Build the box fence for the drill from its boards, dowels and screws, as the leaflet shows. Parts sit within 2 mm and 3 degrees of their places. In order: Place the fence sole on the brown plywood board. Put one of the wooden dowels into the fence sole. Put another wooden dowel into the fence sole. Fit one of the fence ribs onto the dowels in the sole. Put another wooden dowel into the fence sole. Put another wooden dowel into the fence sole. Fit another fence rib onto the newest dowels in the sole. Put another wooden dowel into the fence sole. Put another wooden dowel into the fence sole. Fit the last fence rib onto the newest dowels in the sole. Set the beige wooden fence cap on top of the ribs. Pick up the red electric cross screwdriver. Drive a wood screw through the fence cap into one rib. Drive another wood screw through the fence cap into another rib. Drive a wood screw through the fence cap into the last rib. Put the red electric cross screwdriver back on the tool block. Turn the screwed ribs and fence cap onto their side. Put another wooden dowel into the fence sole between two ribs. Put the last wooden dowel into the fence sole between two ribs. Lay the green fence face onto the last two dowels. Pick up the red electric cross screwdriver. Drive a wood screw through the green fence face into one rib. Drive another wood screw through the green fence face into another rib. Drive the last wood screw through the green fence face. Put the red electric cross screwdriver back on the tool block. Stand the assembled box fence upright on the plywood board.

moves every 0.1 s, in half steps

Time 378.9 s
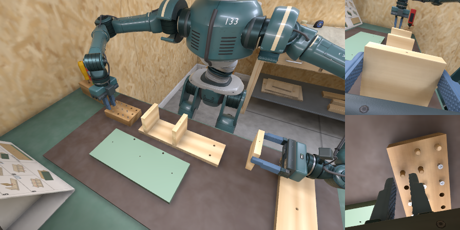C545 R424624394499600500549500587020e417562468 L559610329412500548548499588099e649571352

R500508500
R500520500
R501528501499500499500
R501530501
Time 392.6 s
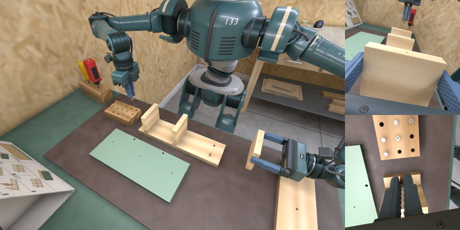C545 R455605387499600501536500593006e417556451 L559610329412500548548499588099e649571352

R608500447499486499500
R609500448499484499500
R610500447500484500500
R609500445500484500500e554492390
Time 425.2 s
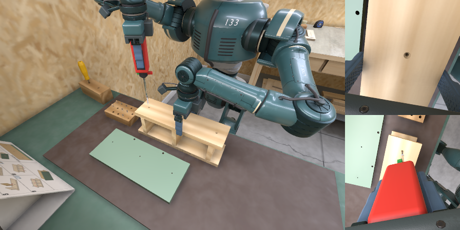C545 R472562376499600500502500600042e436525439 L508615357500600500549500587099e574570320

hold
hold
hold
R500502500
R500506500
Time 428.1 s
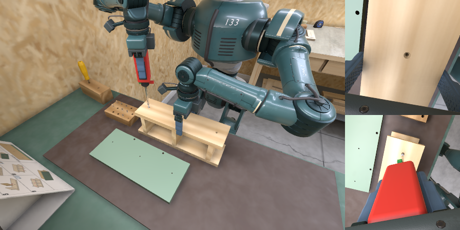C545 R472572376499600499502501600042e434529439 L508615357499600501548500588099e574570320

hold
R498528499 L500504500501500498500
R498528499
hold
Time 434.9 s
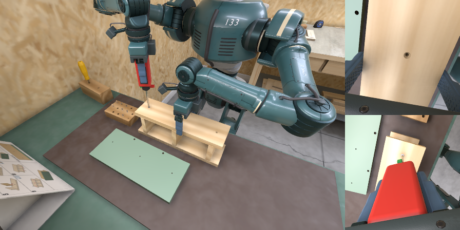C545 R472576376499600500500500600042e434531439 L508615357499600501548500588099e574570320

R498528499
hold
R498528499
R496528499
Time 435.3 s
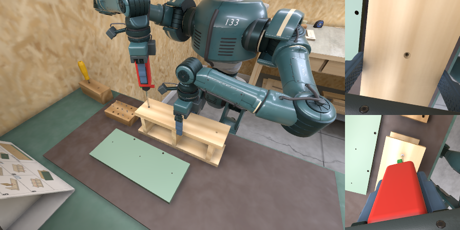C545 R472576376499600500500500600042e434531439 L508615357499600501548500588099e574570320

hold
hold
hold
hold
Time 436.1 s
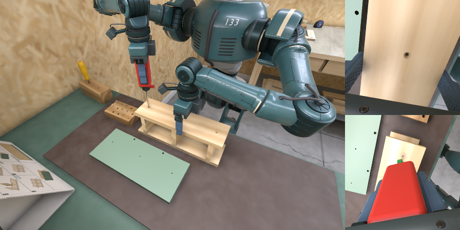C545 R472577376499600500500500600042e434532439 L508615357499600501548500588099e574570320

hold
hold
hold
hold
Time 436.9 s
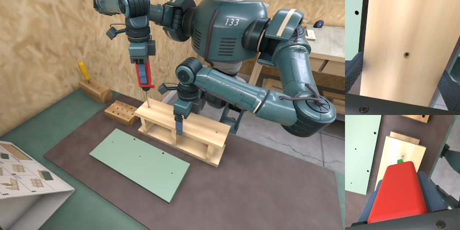C545 R472577376499600500500500600042e434532439 L508615357499600501548500588099e574570320

hold
hold
hold
hold
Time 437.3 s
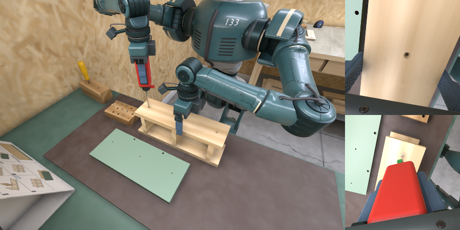C545 R472577376499600500500500600042e434532439 L508615357499600500548500588099e574570320

hold
hold
hold
L498500499500500500500
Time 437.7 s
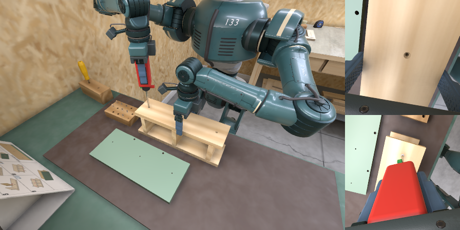C545 R472577376499600500500500600042e434532439 L508615357499600500548500588099e574570320

hold
hold
hold
L498498499
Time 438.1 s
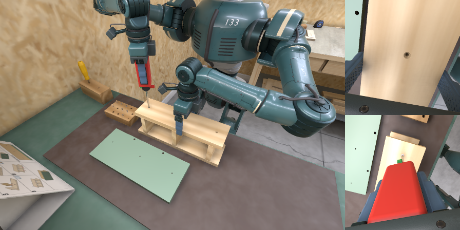C545 R472577376499600500500500600042e434532439 L508615357499600500548500588099e573570320

hold
hold
hold
R498520499 L498498499500500500510
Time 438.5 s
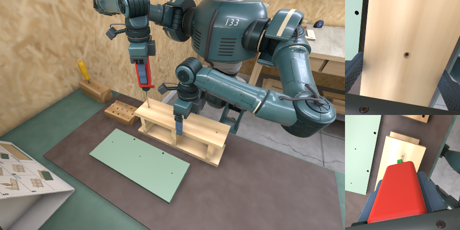C545 R472577376499600500500500600042e434532439 L508615357499600501548500588099e573570320

R498514499 L498502499
R498500499 L498502499
R494486501
R474482508 L501502498
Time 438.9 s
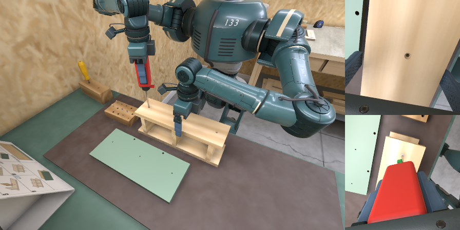C545 R472576376500600500502500600042e434531439 L507615357499600501548500588109e573570320

R448486516 L504498498501502498500
R418502527 L511478496501506498500
R398518534 L521456485500512500500
R393528538 L543458469500524500500
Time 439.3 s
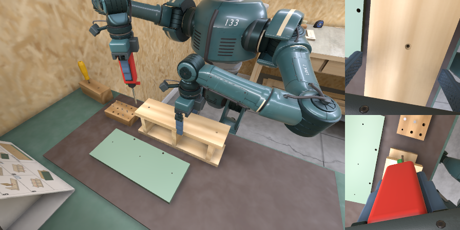C545 R456576381500600500502500600042e429534449 L510610356500600501552499585109e576567319

R399534535 L566472452500536500500
R424546526 L585488439500546500500
R451556516 L596496431500552500500
R476552509 L601502428500556500500
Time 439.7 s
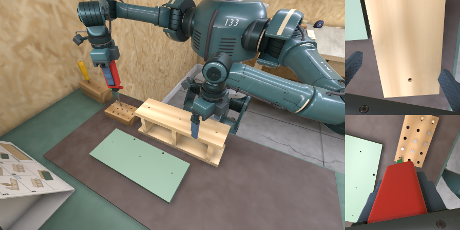C545 R439586387500600500502500600042e426541459 L526606343500600501576500565109e597565318

R493538502 L600502429500556500500
R500520500 L600500429498556499500
L598500428498556499500
L598500428500556500500
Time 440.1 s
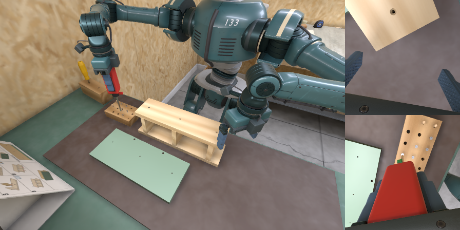C545 R438591387499600500502500600042e426544460 L545606330499600500594500534109e623562324

L597500430500554500500
L589500437500550500500
L574500448500542500500
L552500464498530499500
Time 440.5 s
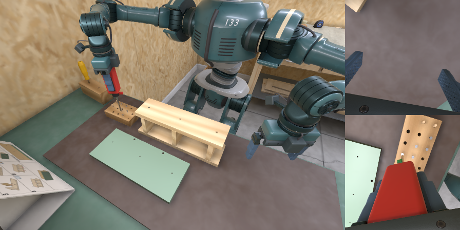C545 R438591387499600500502500600042e426544460 L566606315499600501600501493109e639558334

L532500477498518499500
L514500488498508499500
hold
hold
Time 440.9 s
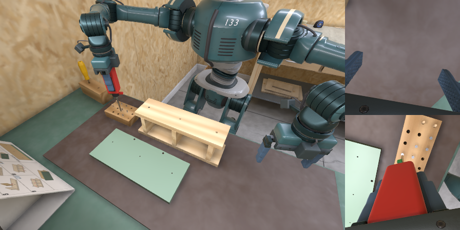C545 R438591387499600500502500600042e426544460 L570606311499600500599501485109e642558336

hold
R500500500
R501504498
R503510500
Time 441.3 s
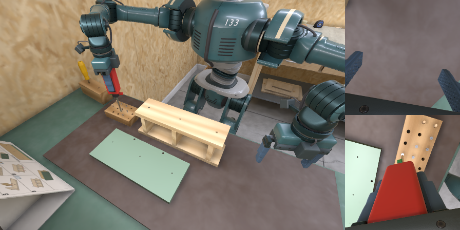C545 R438592387499600500502500600042e426544460 L570606311500600500599500485109e642558335

R503512500
R502512501
R500512500
R500512500
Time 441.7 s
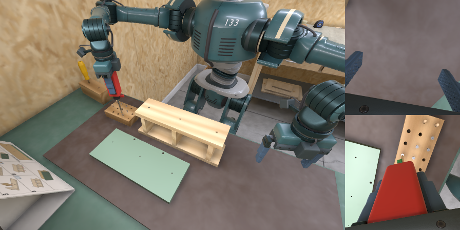C545 R438595387499600500502500600042e425545460 L570606311500600500599500485109e642558335

R500510500
R500510500
R500508500
R500510500
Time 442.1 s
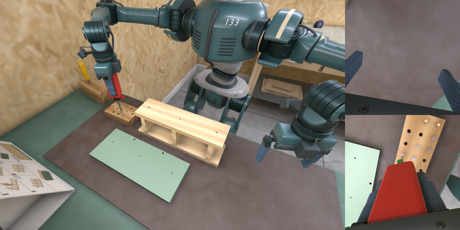C545 R438596387499600500502500600042e425546460 L570606311499600500599501485109e642558335

hold
hold
R499506502 L500500500
hold
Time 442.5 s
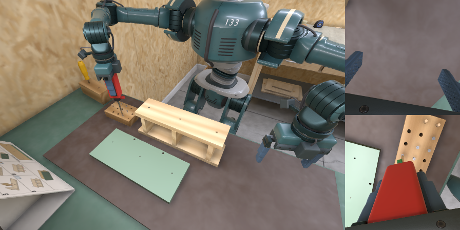C545 R438597387499600500502500600042e425546460 L570606311499600500599501485109e642558335

hold
hold
hold
hold
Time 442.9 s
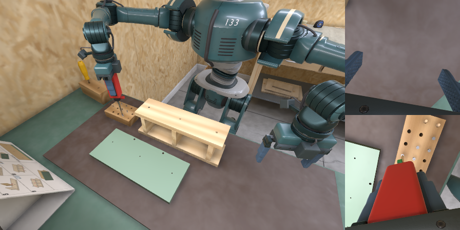C545 R438597387499600500502500600042e425546460 L570606311499600500599501485109e642558336

hold
hold
hold
hold
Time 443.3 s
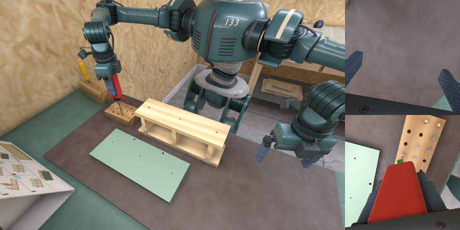C545 R438597387499600500502500600042e425546460 L570606311499600500599501485109e642558336

hold
R500504500
R500502500
R500496500e501492498
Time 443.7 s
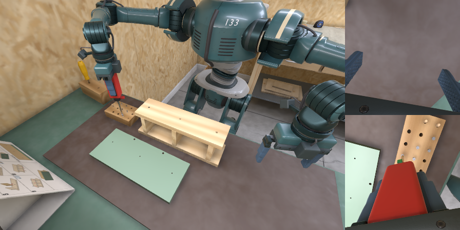C545 R438597387499600500502500600042e425546460 L570606311500600500599500485109e642558336

R500488500e502488501
R500478500
R500468500
R500460500
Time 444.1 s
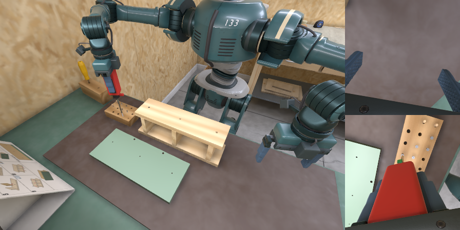C545 R438592387499600500502500600042e426544460 L570606311500600500599500485109e642558336

R500456500
R500442497
R501430498
R507416498
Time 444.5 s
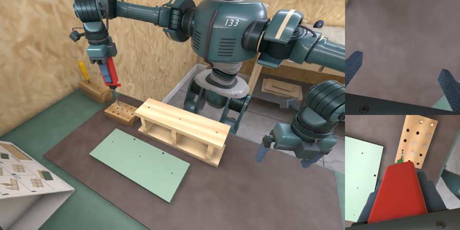C545 R438579387500600500502500600042e427539459 L570606311500600500599500485109e642558336

R515412494
R531420485
R552436476
R574458468e519464454
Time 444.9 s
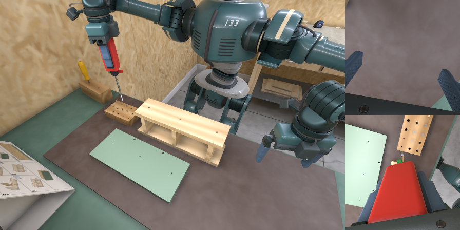C545 R446564383499600500502500600042e429532454 L570606311500600500599500485109e642558336

R590476459e523468445
R602490456e528474436
R607498452e531480431
R610498452e539478427
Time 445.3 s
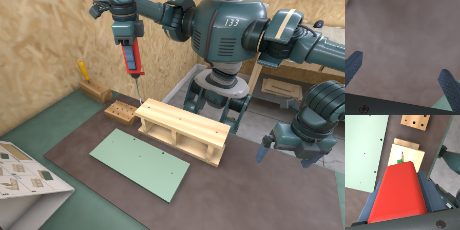C545 R468563374499600500502500600042e435526440 L570606311500600500599500485109e642558336

R610498452498502499500
R610498452
R607500452
R598500458
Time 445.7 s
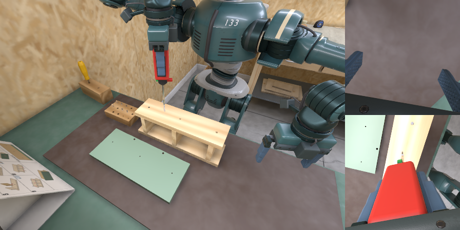C545 R491563363500600500503500600042e446522424 L570606311500600500599500485109e642558335

R583498465
R555498476
R533498485
R515498494
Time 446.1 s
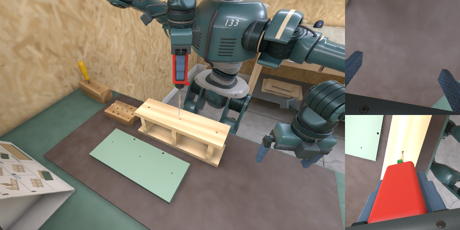C545 R502563359500600500503500600042e455521416 L570606311500600500599500485109e642558336

hold
hold
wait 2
R500502500
R500506500500498500500
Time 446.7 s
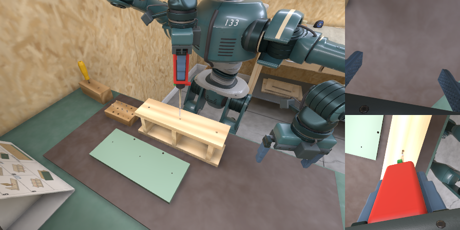C545 R502563359500600500503500600042e455521415 L570606311500600500599500485109e642558336

R500510503
R500514503500498500500
R499514502
R500514500
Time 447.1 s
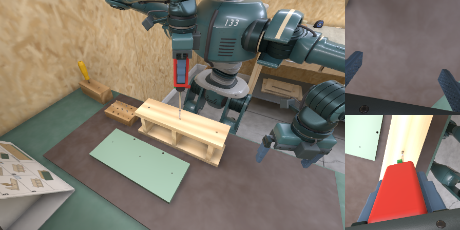C545 R502566359500600500501500600042e454522415 L570606311500600500599500485109e642558336

R502514501
R502514501
R500514500
R500514500
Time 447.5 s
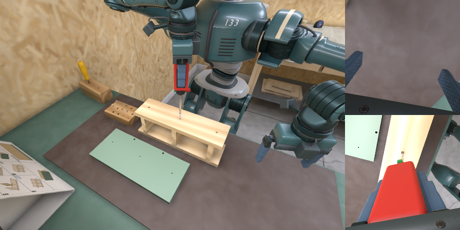C545 R502569359500600500501500600042e454523415 L570606311500600500599500485109e642558336

R500512500
R500508500
R500508500
R500508500
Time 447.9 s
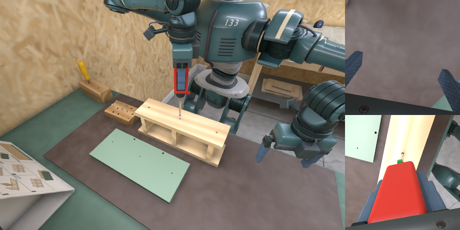C545 R502572359500600500501500600042e453525415 L570606311500600500599500485109e642558336

R500510500
R500514500
R497516500
R497520500
